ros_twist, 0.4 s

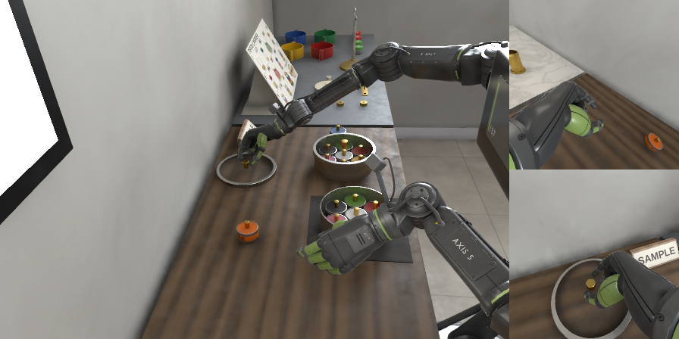R 705 -307 37, 39 54 -75, 81 -59 0, 19, tips 15 23 124, 15 71 125, 7 44 74, -10 40 66, -21 39 60. L 491 239 186, 61 -46 -64, -61 -79 -1, 13, tips 15 -27 124, 15 -66 125, 7 -44 74, -10 -40 66, -21 -39 60. Base. Camera 466 875 778, 15 -83 -54, -99 -13 -7

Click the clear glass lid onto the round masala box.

right_twist: {linear: {x: -0.001, y: 0.003, z: -0.008}, angular: {x: 0.00, y: 0.00, z: 0.00}}
right_gripper: {position: 0.010}
right_thumb: {thumb_x: 0.000, thumb_y: 0.018, thumb_z: 0.000}
right_index: {index_x: 0.000, index_y: -0.021, index_z: 0.000}
right_middle: {middle_x: 0.000, middle_y: 0.000, middle_z: 0.000}
right_ring: {ring_x: 0.000, ring_y: 0.000, ring_z: 0.000}
right_little: {little_x: 0.000, little_y: 0.000, little_z: 0.000}
left_twist: {linear: {x: 0.000, y: 0.000, z: 0.000}, angular: {x: 0.00, y: 0.00, z: 0.00}}
left_gripper: {position: 0.013}
left_thumb: {thumb_x: 0.000, thumb_y: 0.000, thumb_z: 0.000}
left_index: {index_x: 0.000, index_y: 0.000, index_z: 0.000}
left_middle: {middle_x: 0.000, middle_y: 0.000, middle_z: 0.000}
left_ring: {ring_x: 0.000, ring_y: 0.000, ring_z: 0.000}
left_little: {little_x: 0.000, little_y: 0.000, little_z: 0.000}
cmd_vel: {linear: {x: 0.000, y: 0.000}, angular: {z: 0.000}}
